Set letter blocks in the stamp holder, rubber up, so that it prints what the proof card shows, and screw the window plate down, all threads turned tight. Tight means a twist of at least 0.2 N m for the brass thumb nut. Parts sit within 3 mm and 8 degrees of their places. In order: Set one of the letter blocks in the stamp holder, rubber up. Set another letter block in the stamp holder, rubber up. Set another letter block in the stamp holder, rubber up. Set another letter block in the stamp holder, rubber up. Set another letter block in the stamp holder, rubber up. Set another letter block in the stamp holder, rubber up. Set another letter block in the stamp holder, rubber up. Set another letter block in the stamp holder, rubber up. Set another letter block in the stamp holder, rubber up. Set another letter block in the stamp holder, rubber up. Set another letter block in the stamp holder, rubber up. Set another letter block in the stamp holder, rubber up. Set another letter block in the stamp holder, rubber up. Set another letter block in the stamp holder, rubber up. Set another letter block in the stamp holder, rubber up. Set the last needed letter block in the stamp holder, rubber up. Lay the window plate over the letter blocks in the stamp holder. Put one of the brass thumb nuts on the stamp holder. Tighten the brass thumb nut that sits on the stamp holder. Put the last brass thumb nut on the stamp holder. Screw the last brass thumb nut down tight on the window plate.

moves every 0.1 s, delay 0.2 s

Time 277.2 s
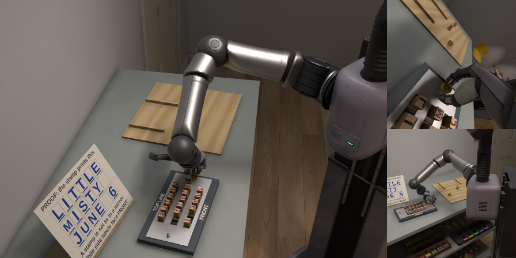C537 R503721493500600500540500592031t513517605i520561605m505562605r492534555e517644532

Re500522509
Re500523509
hold
hold
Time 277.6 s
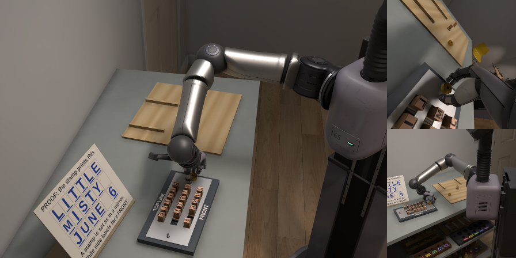C537 R503721493500600500540500592031t513517605i520561605m505562605r492534555e517650535

hold
hold
Rt500506500i500495500m500495500
R501500500500502500500
R501500500500504500500t500505500i500494500m500495500
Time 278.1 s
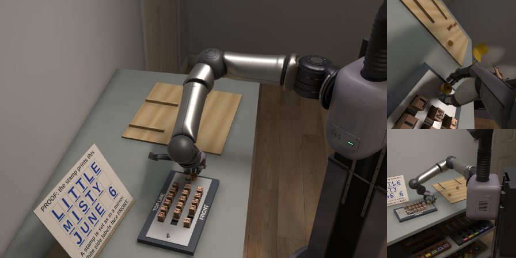C537 R503721493500600500540500592031t513517605i520561605m505562605r492534555e517654536

R501499500500508500500t500500499i500495500m500495500
R501499499500515500500t500503499i500498500m500499500
R501499498500524501500t501509498i500497499m500498499r500500499
R500500498500540501500t501513497i499496498m500496498r500500497
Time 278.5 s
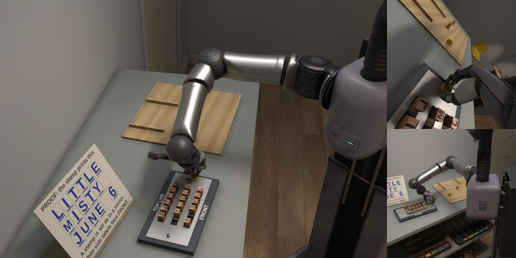C537 R503721493500600500546500589022t512521604i520555606m505556605r492534555e517654536

R499500498500555500500t502512497i499495498m500495498
R499499499500564500500t502512497i499493498m500494498r500500497
R499499500500568500500t502511497
R500499500500568500500t502512497i498491498m500493498r500500498
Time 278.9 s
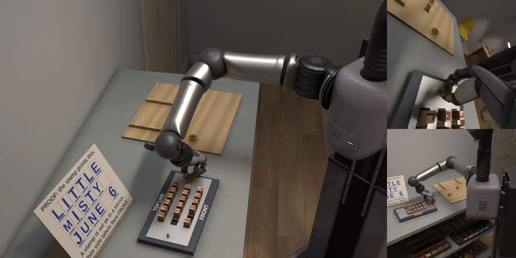C537 R503722493500600500584500554019t512524604i520556605m505556605r492534553e518655540

R500499501500569500500r500500498
R500499501500569500500r500500498
R501499501500569500500m499493497r500500498
R501499501500568500500
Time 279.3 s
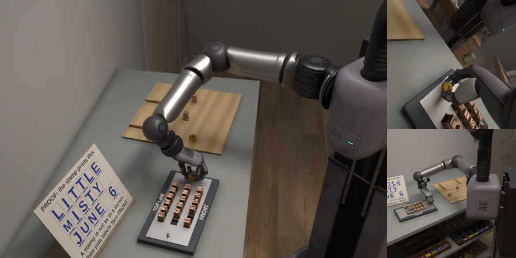C537 R503722493500600500598500482018t512525604i520556606m506556605r492534550e522655549

R501500501499568500500
R501500501499566501500r500501499
R502499501500564501500
R502499500500559501500
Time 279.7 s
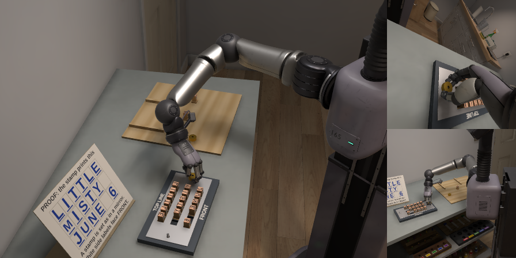C537 R503722494500600501542501409018t513525604i520556606m505556605r492534548e537657570

R502499500499553501500
R502500500499549501500t502511497r499501499
R502500500500547501500
R502500500500547501500
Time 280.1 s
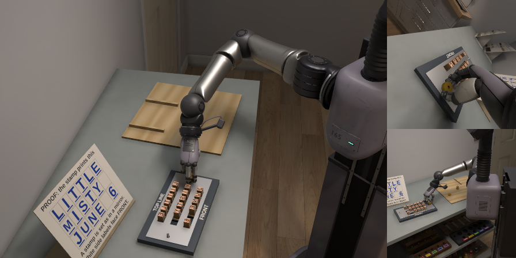C537 R503722494501600501472501404018t512525604i520556606m505556605r492535548e546658577

R502499499500549501500e498509497
R502499499500554501500
R502499499501560501500
R502499499501565501500
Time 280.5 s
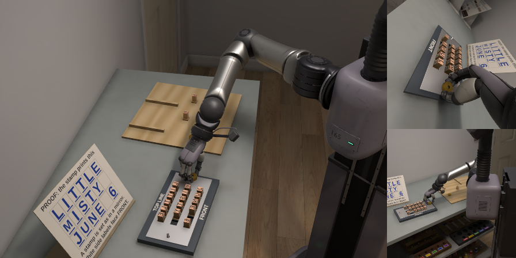C537 R504722494501600500428501430018t512525604i520556606m505557605r491535547e547659578

R502499498501568502500
R501499498501569502500
R501499499502569502500
R500499499502569501500
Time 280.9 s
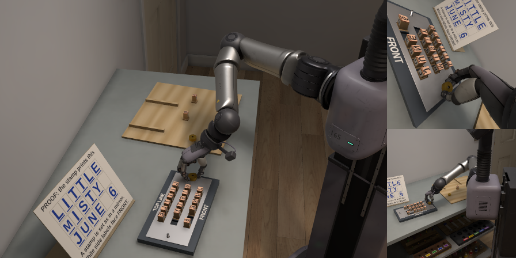C537 R504722493502600499401502511018t512525604i520556606m505556605r491535547e529654561

R499499500502566501500
R499498500501547500500
R500499501501524500500
Rt502511497i499493498m501495499r500501500
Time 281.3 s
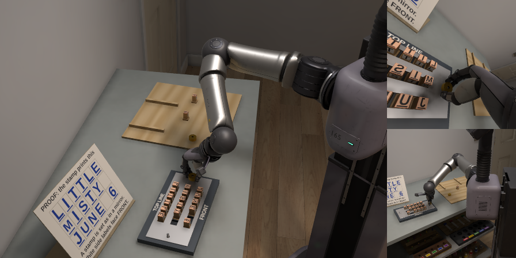C537 R503722493500600499441501581018t512524604i520555605m505555604r491535547e520651543

R501499500t502509498i499495498m501497499
Rt502511497i499494498m500496499
Rt502510498i499495499m500497499
Rt501504499i500498499m500499499
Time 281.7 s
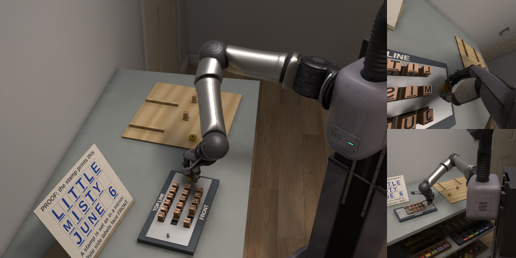C537 R503722493500600500452500588019t512523604i520554605m505555605r491536547e519651542

R501499500500498500500t500499500i500501500m500501500
R501499499500495500500t500498500i500502500m500502500
R501499499500490501500t500497500i500503500m500503500e502503507
R501499498500473501500t500496500i500504500m500504500
R502499498500454500500t500496500i500505500m500504500r500498503
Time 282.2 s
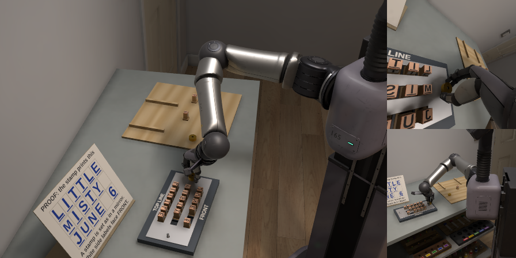C537 R503722493500600500447500585024t512521605i520557605m505558605r491536547e519651542

R503499499500441500500r500499504
R504499500500436500500t501499500r500499504
R504499500500435500500r501499505
R503499500500434500500
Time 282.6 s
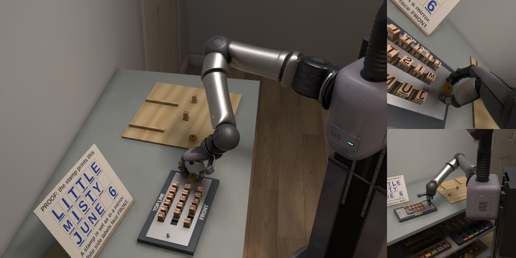C537 R503722493500600500411501545031t512517605i520561605m505561605r491535550e523652551

R502499501500435501500r500499503
R501499501500436501500r500500502e548518542
R501500501499441501500
R499500501499445500500
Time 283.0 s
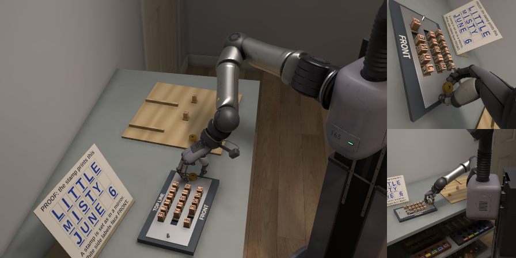C537 R505722493501600501409501458032t513517605i520562605m505562605r492534555e543660575

R498499501499448501500
R498498501499449501500
R498499500499450501500
R499499499499447500500
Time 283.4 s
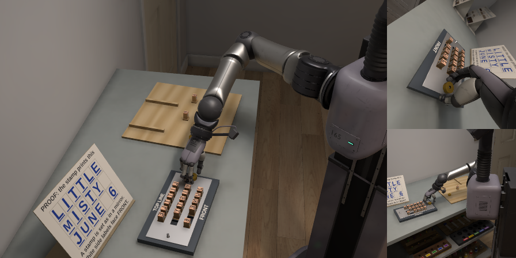C537 R504722494501600501455501411032t513517605i520562605m505562605r492534555e548660578

R499499498499442500500
R500498498499438500500
R500498498499436500500
R499498498499435500500
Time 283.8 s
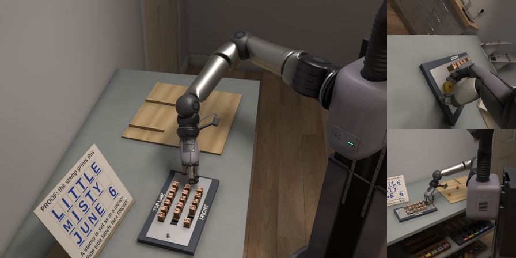C537 R504722494500600501522501402032t513517605i520562605m505562605r492534555e539658572

R499498498499434500500e462488454
R499499498499434500500
R500499498500434500500
R500499498500435500500
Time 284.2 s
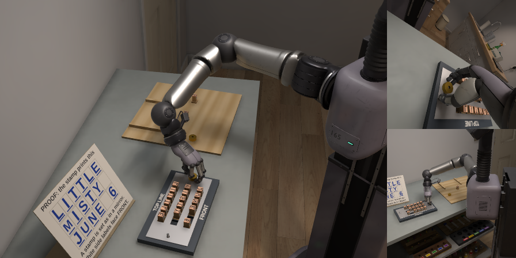C537 R503722494500600500586500449032t513517605i520562605m505562605r492534555e526653556

R501499498500435500500e482497458
R501499498500435500500
R501499498500435500500
R501499499501435500500
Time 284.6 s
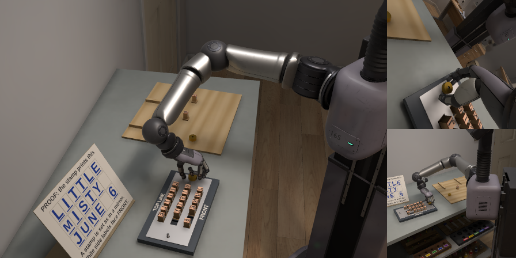C537 R503722493500600500599500517032t513517605i520562605m505562605r492534555e520652544

R503499500500435501500
R503499500500447500500e499495494
R503499500500468500500
hold
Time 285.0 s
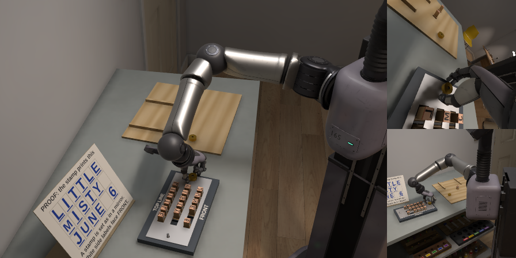C537 R503722493500600500556500583032t513517605i520562605m505562605r492534555e517649535

hold
hold
hold
R501499500500502500500t500505500i500495500m500495500
R501499500500503500500
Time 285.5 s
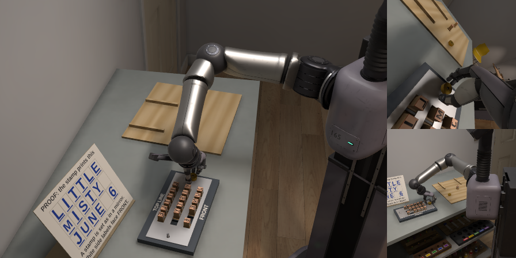C537 R503722493500600500539500592032t513517605i520562605m505562605r492534555e517649534

R501499499500505500500t500505500i500495500m500495500
R501499499500507500500t500502500i500495500m500495500
R501500499500514500500i500499500m501500500
R500500498500524500500t501506498i499498499m500498499r500500499
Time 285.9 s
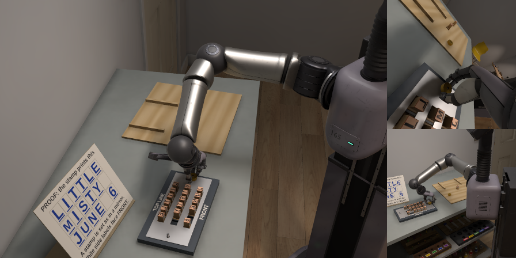C537 R503722493500600500543500590022t513521605i520556605m505557605r492534555e517649534

R499500498500540501500t501512497i499496498m500496498r500500497
R499499498500555500500t501513496i499494498m499494498
R499499499500565500500i499493498r500500498e506507523
R500499500500568500500i499492498m500493497r500500498
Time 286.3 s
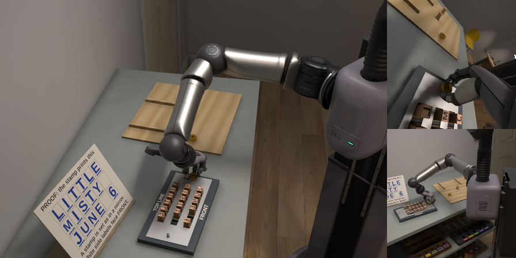C537 R503722493500600500572500570019t512524604i520556605m506556605r492534553e517650536

R500499501500568500500r500500498
R500499501500568500500r500500498
R500499501500569500500r500500498
R501499501500569500500
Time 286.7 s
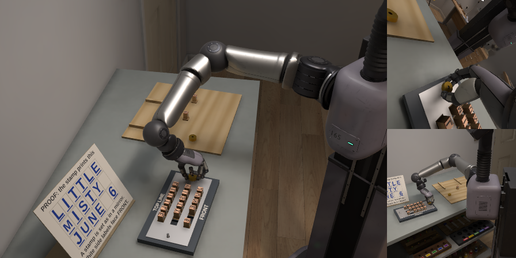C537 R503722493500600500600500504018t512525604i520556605m506556605r492534551e520652544

R501499501500569500500t502510497r500501498
R501499501500568500500
R502499501500568501500
R502499501499566501500m499492498r500501499e541514538
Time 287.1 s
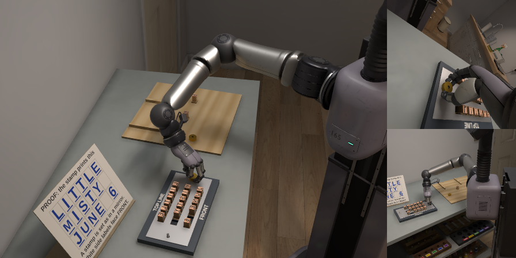C537 R503722494500600501568500427019t512525604i521556605m506556605r492534549e529654562

R502499500499561501500
R502499500499555501500
R502499500500550501500
R503499500500549501500e512506507
